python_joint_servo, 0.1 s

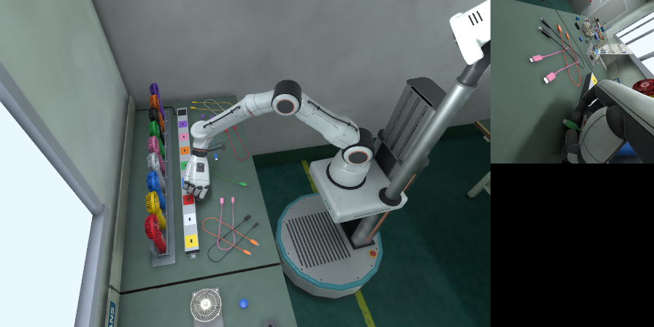R joints 25 50 79 -108 -72 50, 720 -130 7, 36 2 -93, 6 100 4, 5, tips 23 47 154, 25 84 157, 9 64 89, -14 61 80, -31 59 73. Torso joints 479. Base. Camera 675 661 1137, -15 -62 -77, -97 24 -1
arm.servo_j([0.435, 0.879, 1.384, -1.878, -1.254, 0.878])
arm.gripper.move(0.005)
arm.move_thumb(0.023, 0.047, 0.154)
arm.move_index(0.025, 0.084, 0.157)
arm.move_middle(0.009, 0.064, 0.089)
arm.move_ring(-0.014, 0.061, 0.080)
arm.move_little(-0.031, 0.059, 0.073)
torso.move(0.479)
base.move(0.000, 0.000, 0.000)

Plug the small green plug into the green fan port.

arm.servo_j([0.434, 0.880, 1.379, -1.880, -1.257, 0.882])
arm.gripper.move(0.004)
arm.move_thumb(0.021, 0.048, 0.155)
arm.move_little(-0.030, 0.059, 0.073)
